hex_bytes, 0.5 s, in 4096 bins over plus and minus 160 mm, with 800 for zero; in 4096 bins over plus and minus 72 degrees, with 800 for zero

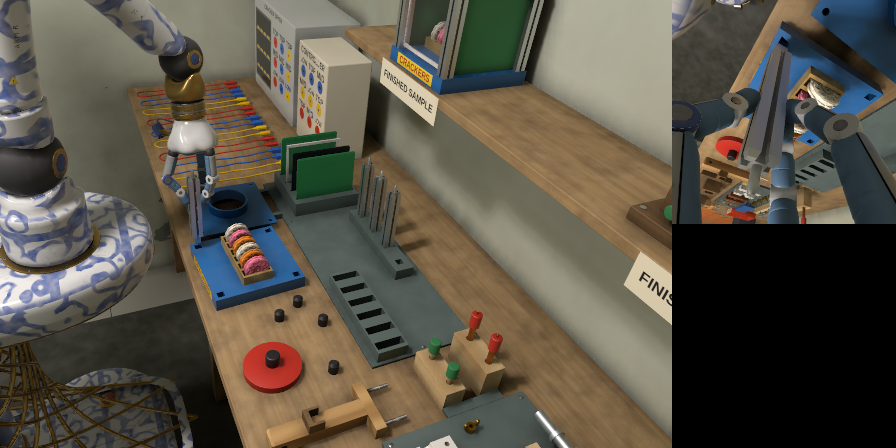R -213 596 889, 11 97 -20, 89 0 46, 10, tips 0 -28 146, 5 1 147, -5 2 147. Base. Camera 737, 4 59 81, 100 -7 0

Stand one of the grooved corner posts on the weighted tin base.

8217F689C7E581F826D3F800800800800800800800800800800800800
